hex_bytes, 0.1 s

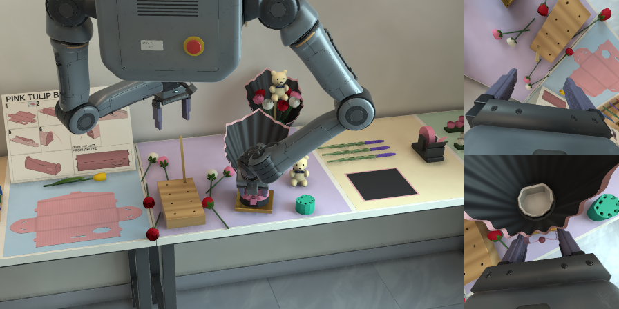R 77 1134 1744, 6 83 56, 99 0 -10, 60. L -180 965 1892, 0 100 0, -78 0 -62, 94. Base. Camera 1227, 0 50 87, 100 -1 0

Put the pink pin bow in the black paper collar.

80C7FE8078008008006B5800800800800800800000800800800
